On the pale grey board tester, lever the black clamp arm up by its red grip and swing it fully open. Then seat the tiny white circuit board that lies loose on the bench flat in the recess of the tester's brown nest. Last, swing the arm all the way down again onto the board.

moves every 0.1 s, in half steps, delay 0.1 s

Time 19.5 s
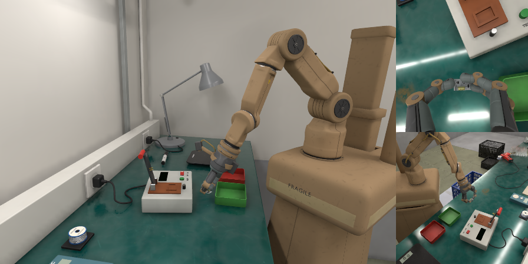C515 R507583405457590499529515595015t500482608i510504609m490519610e556484412

R460492528501482502500
R460494528504482502500
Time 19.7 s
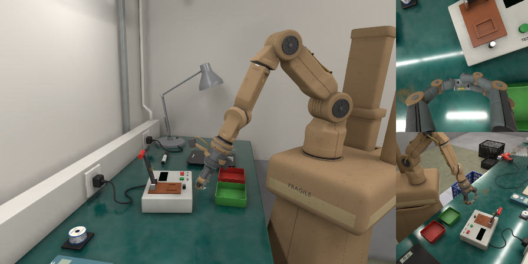C515 R503582408457590495523516596015t500482608i510504609m490519610e555485416

R459496526506480501500
R459498526510478500500
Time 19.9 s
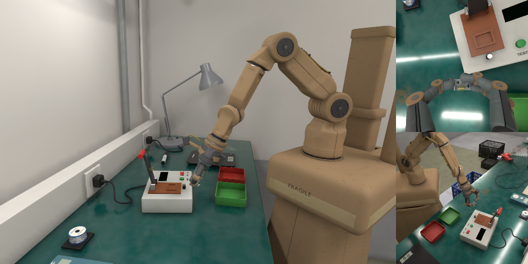C515 R499581411457590494516514598015t500482608i510504609m490519610e553486418

R459500526516478500500
R459502526520478499500
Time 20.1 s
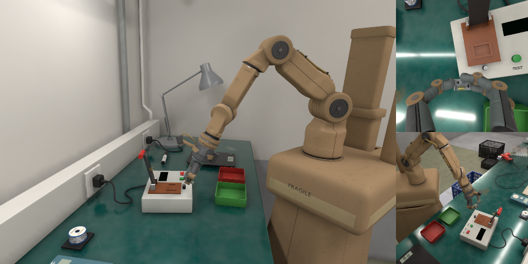C515 R495581414457590493507511599015t500482608i510504609m490519610e552487421

R460504528523478499500
R462508529524478501500
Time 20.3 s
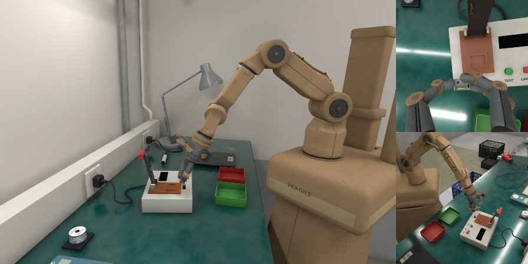C515 R490581417458591497499503600015t500482608i510504609m490519610e550490421

R462510526520484502500
R465514524515492503500
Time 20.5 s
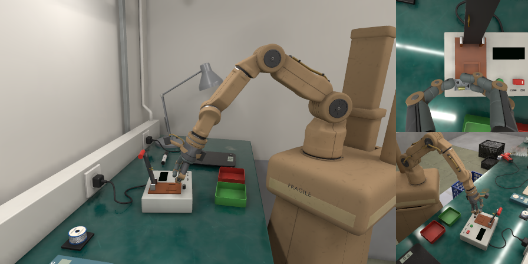C515 R486582420458591501491494599015t500482608i510504609m490519610e548492422

R474518519
R482520512501502502500
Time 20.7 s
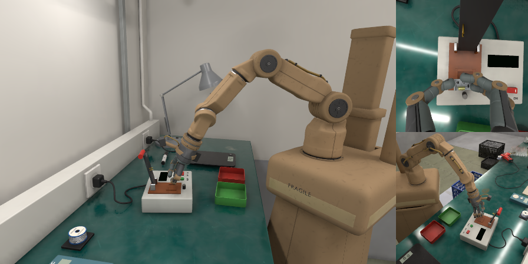C515 R483584423458590505489490599015t500482608i510504609m490519610e546496422

R489514506
hold
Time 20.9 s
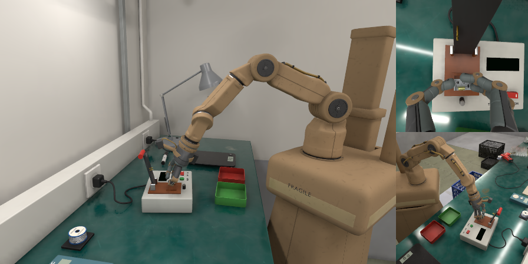C515 R481586424457590505490490599015t500482608i510504609m490519610e545498423

hold
hold
hold
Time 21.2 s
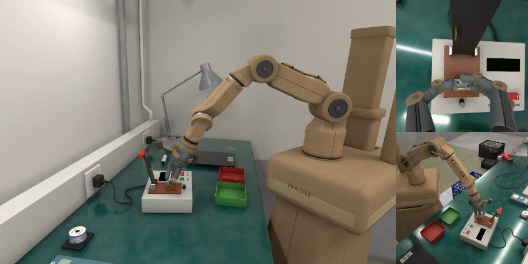C515 R481586424457590505490490599015t500482608i510504609m490519610e544499423

R498508501
R500516503
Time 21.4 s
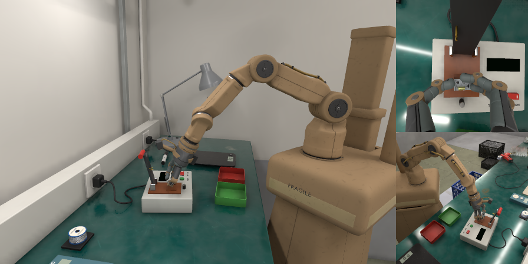C515 R481587424457590505490490599015t500482608i510504609m490519610e544499423

R501516502
R500512500
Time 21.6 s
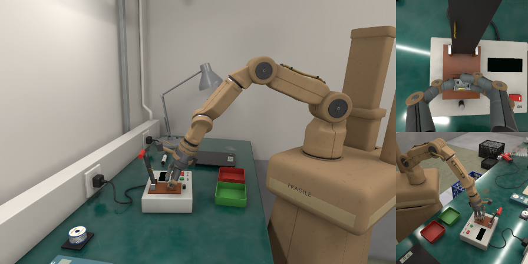C515 R481588424457590505490490599015t500482608i510504609m490519610e544500423

R499508498
R500506500
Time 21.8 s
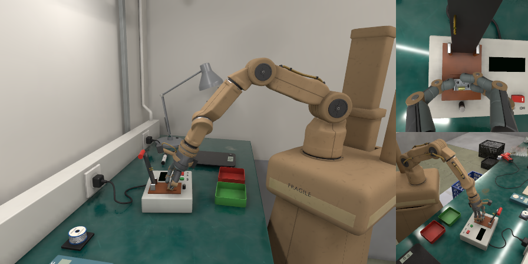C515 R481590424457590505490490599015t500482608i510504609m490519610e543501423

R498504501
hold
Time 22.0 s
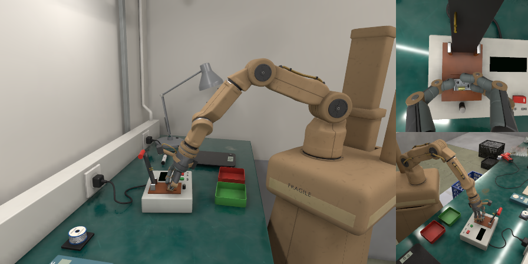C515 R481590424457590505490490599015t500482608i510504609m490519610e543501423

hold
R500502500t500502500m500496498
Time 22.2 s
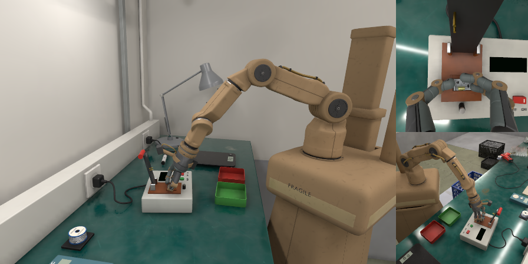C515 R481590424457590505490490599015t500482608i510504609m490519610e543502423

Rt500501500m500499499
Rt500499500i500501500m500501500
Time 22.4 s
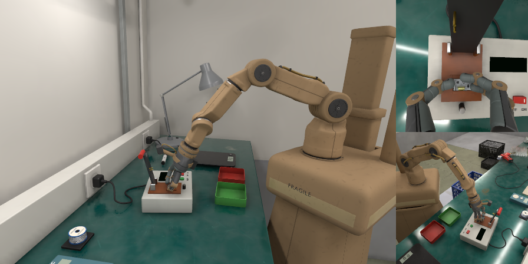C515 R481590424457590505490490599015t500482609i510504609m490518610e543502423

Rt500499499i500502500m500502500
Rt500498499i500503500m500503500
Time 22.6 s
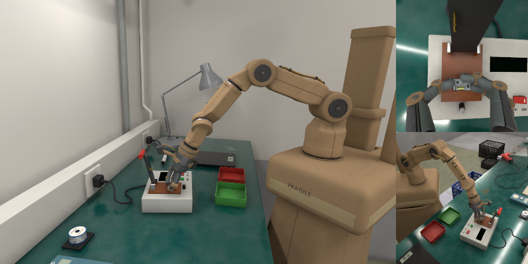C515 R481590424457590505490490599016t500482609i510504609m490519609e543502423

Rt500497500i500503500m500504501
Rt500494500i500508500m500507501
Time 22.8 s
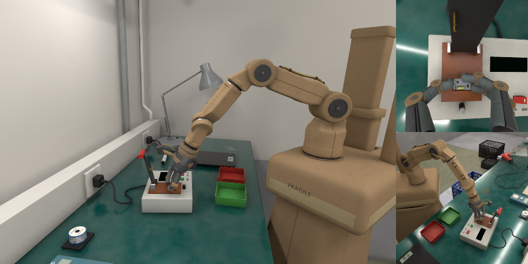C515 R481590424457590505490490599018t500481608i510506609m490520609e543502423

Rt500496500i500514500m500508500
Rt500499500i500514501m500508500
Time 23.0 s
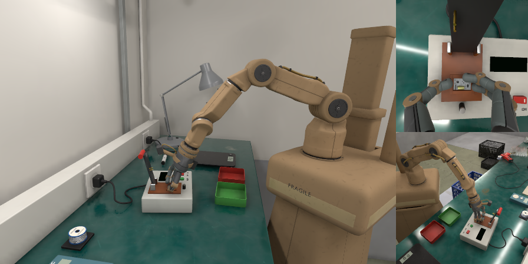C515 R481590424457590505490490599024t500478608i510509609m490522609e543502423

hold
Rm500500499
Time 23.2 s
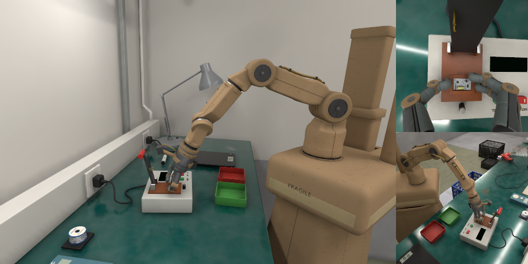C515 R481590424457590505490490599032t500477608i510518609m490527609e543502423

Ri500502500m500496500
Rm500494500
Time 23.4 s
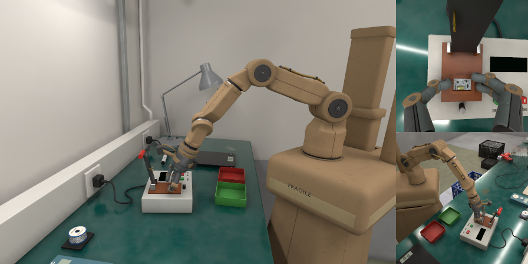C515 R481590424457590505490490599033t500478608i510521609m490528609e543502423

Rm500494500
hold
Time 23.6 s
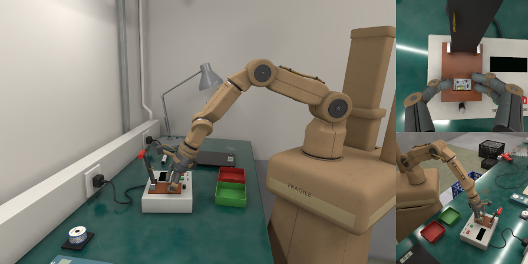C515 R481590424457590505490490599031t500478608i510521609m490524609e543502423

hold
Rm500497500
R499498498m500496500
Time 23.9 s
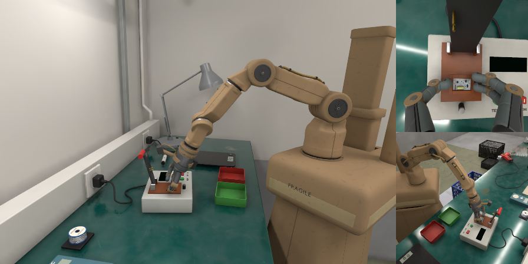C515 R481590424457590505490490599031t500478608i510521609m490524609e543502423

R500490500m500496499
R502478499498502501500m500498499
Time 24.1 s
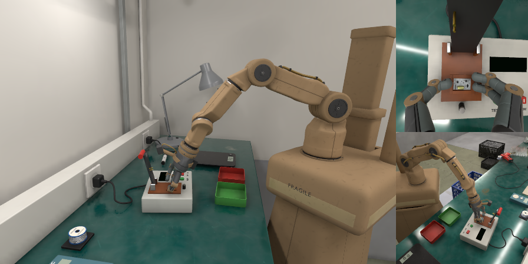C515 R481590424457590505490490599029t500478608i510521609m490522610e543502423

R500464500498502504500
R496452501496502508500m500501500
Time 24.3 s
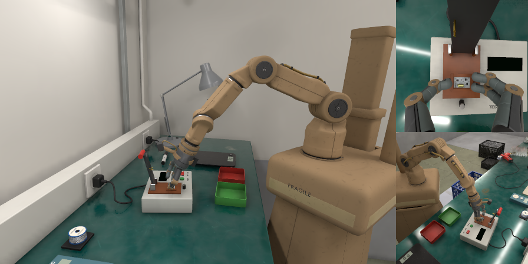C515 R481587424456590505491490599029t500478608i510521609m490520609e544500423

R487438500493502511500
R479426499491504515500
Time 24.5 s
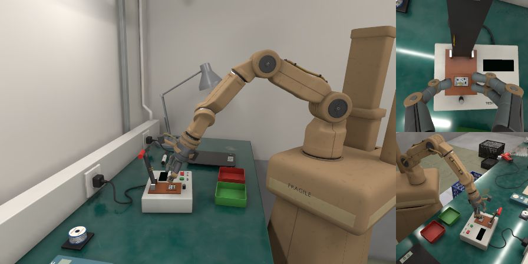C515 R480581424453588504492492599029t500478608i510521609m490521609e546496423

R470424499491504520500
R465428498491502520500
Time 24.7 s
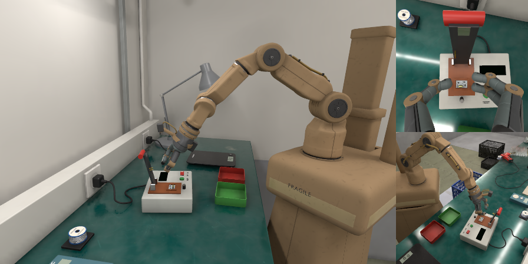C515 R478572424447585501494495600029t500478608i510521609m490521609e548492424

R463438499493502519500
R463452499494502518500
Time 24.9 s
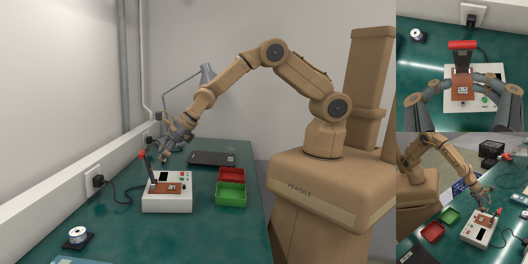C515 R474564424441581499495497600029t500478608i510521609m490521609e550489424

R466466500496502514500
R473478499496500511500
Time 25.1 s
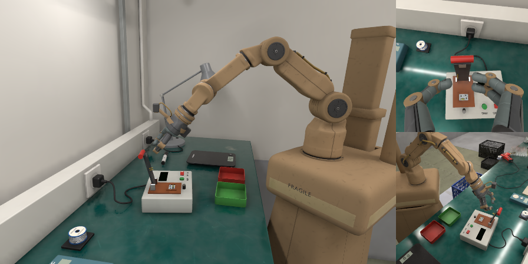C515 R470559424436577498496499600029t500478608i510521609m490521609e551488425

R484490500
R494496499
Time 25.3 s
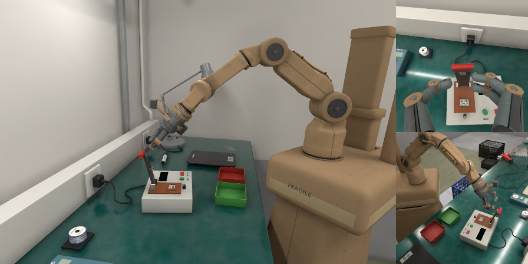C515 R467557424434575497496500600029t500478608i510521609m490521609e551488425

hold
hold
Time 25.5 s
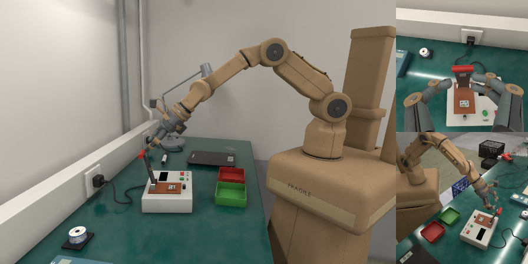C515 R467557424433575497496500600029t500478608i510521609m490521609e551488425

hold
hold
R500502500
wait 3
Rt500499502i500502502m500502502
Rt500490509i500510509m500510509
Rt500475515i500525514m500525515
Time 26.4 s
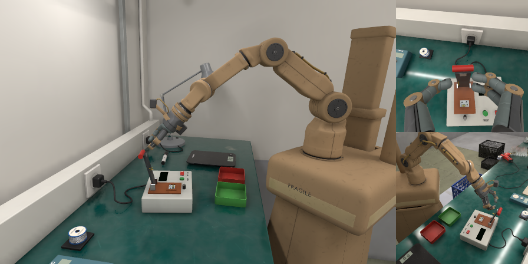C515 R467557423433575497496500600030t500478608i510521610m490521609e551488425

Rt500465512i500536512m500536512
Ri500532506m500532506
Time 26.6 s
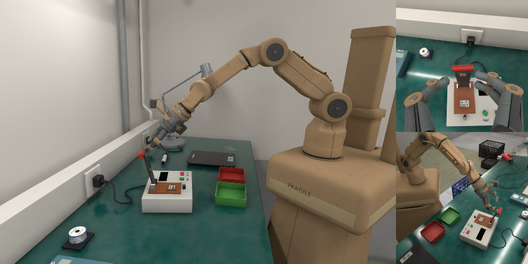C515 R467557423433575497496500600048t500469617i510531618m490530617e551488425

Rt500482500
Rt500490499
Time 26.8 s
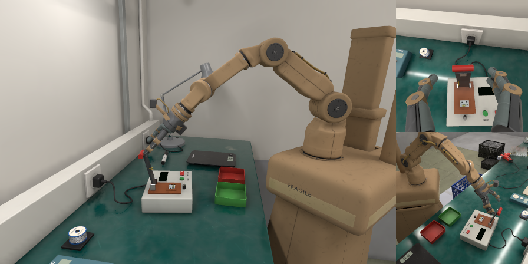C515 R467557423433575497496500600094t500446623i510555624m490555624e551488425

hold
hold
R492510499t500509500i500494500m500495500
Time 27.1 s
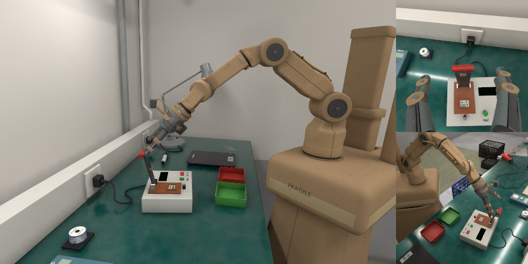C515 R467557423433575497496500600106t500437622i510563623m490563623e551488425

R485520497t500512500i500489500m500489500
R479524497i500489499m500489499
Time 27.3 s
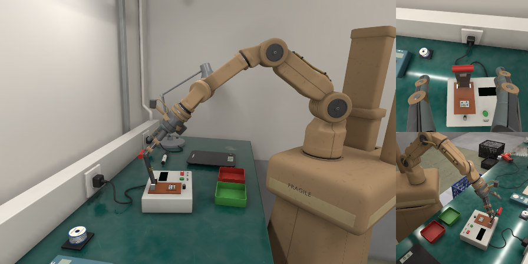C515 R466558423433575497496500600106t500438623i510562624m490562623e550489425

R477522498t500509499i500490499m500490499
R483518498t500507499i500490499m500489499
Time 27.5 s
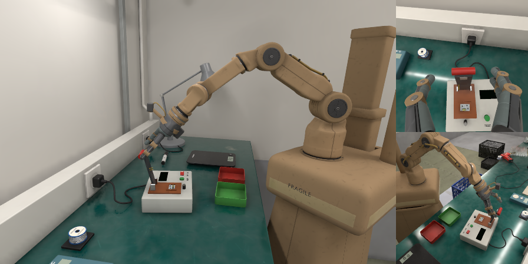C515 R464561423434575497496500600092t500447623i510553624m490553624e548492425

R489512499t500506500i500489500m500488500
R492508499t500505500i500488500m500487500
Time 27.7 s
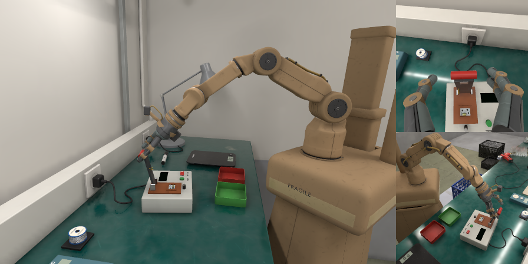C515 R462563423434575497496500600082t500452622i510548623m490548623e546495425

R493506501t500505500i500488500m500487500
Rt500507500i500489500m500494500
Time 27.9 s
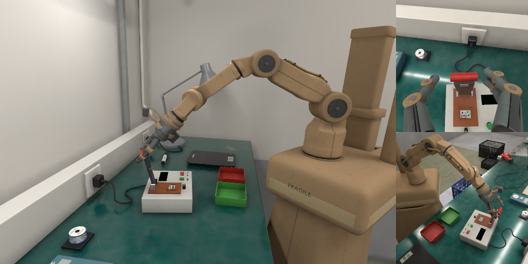C515 R461564423434575497496500600072t500454622i510541623m490540623e546496425

Rt500508500i500495500m500495500
Rt500508500i500496500m500496500
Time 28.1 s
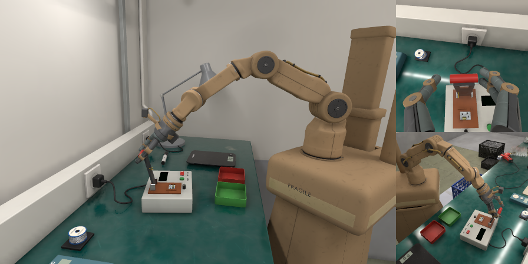C515 R461564423434575497496500600063t500458622i510535623m490534623e545496425

Rt500509500i500501500
Rt500498500i500498500m500498500
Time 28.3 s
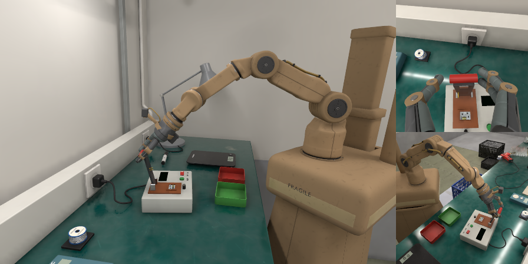C515 R461564423433575497496500600057t500462622i510533623m490533623e546496425

Rt500497500i500497500m500498500
R502500499t500500499i500492500m500494500
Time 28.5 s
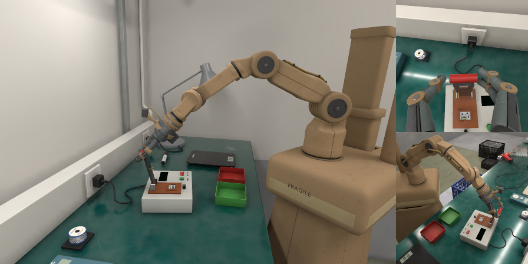C515 R461564423433575497496500600053t500466622i510534623m490532623e546496425

R507496499
R516494500500500497500t500503500
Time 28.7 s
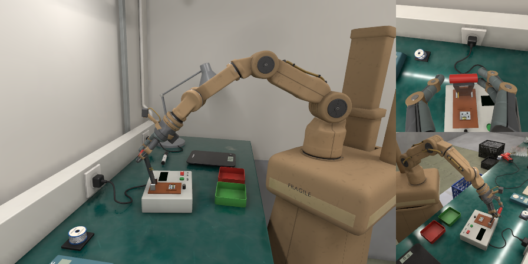C515 R461564423433575497496500600055t500463622i510533623m490532623e546496425

R513496500
R504498499500500497500
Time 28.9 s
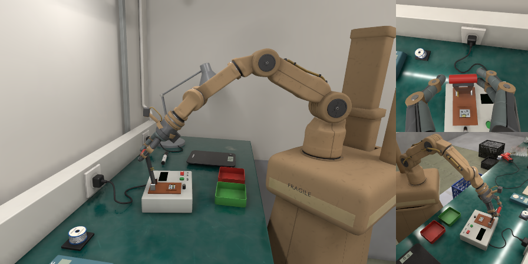C515 R463563423434575497496500600051t500465622i510530624m490530623e547495425

Ri500496499
hold
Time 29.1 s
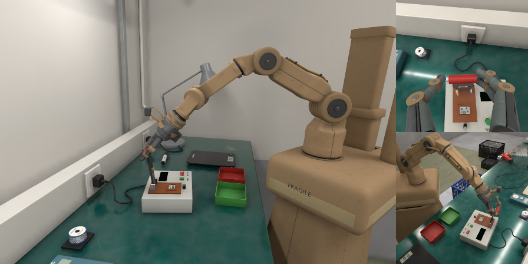C515 R463563423435576497496500600051t500465622i510530624m490530623e547494425

hold
R512498498500500497500
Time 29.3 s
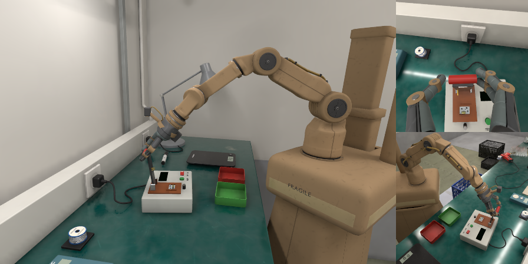C515 R463563423435576497496500600051t500465622i510529623m490530623e547494425

R526494497501500494500
R537494498501500492500
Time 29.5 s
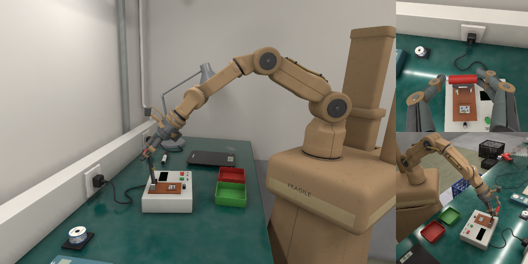C515 R464563423436576497496500600051t500465622i510530623m490530623e547493425

R546496499501500489500
R548500499501500486500
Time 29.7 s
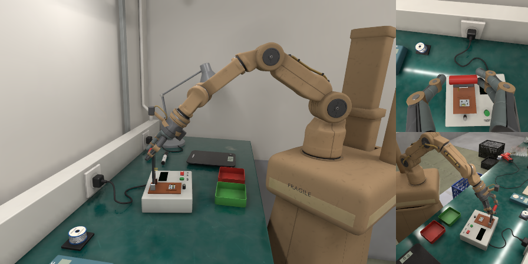C515 R468562423438578497496500600050t500465622i510529623m490531624e549490425

R548504499501500486500
R548508502501500489500
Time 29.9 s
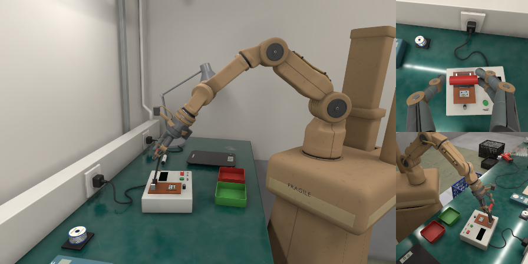C515 R474563424442581497496500600050t500466622i510529623m490531624e551488425

R534506500501500492500
R517502499
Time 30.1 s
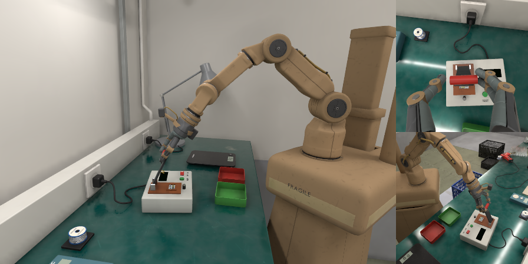C515 R479564424445584498496500600051t500466622i510528623m490532624e553485425

R506498498
hold
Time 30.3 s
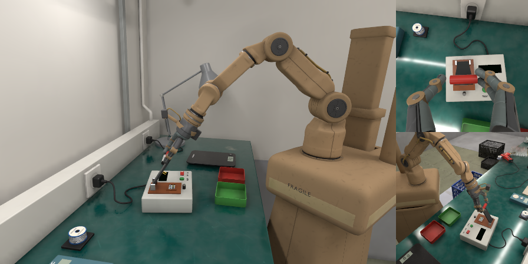C515 R480565424447584497496500600051t500466622i510528623m490532624e554485425

hold
R502500499
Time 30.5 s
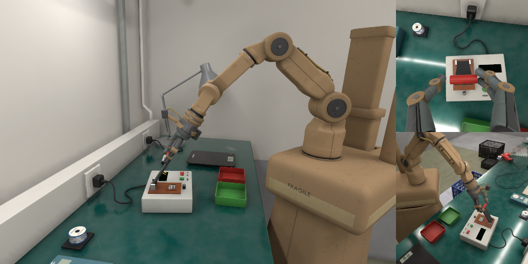C515 R480564424447585497496500600051t500466622i510528623m490533624e554485425

hold
hold
hold
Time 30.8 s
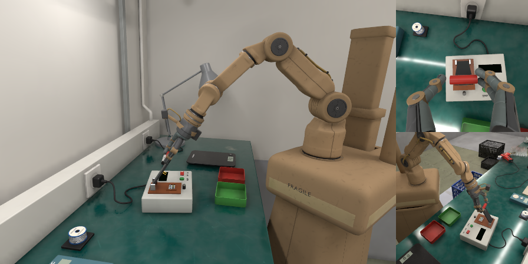C515 R480565424447585498496500600051t500466622i510528623m490532624e554485425

hold
R512498498500500497500
R523502499501500494500
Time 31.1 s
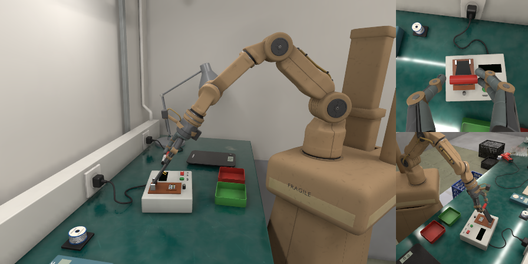C515 R481565424447585498496500600051t500466622i510528623m490533624e554485425

R531510500501500492500
R538518499501500489500
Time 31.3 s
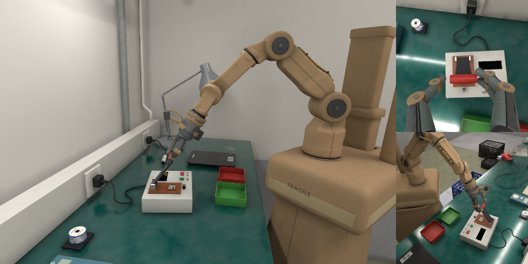C515 R483566424449586497496500600051t500466622i510528623m490533624e554484425

R538524499501500489500
R536528499501500489500
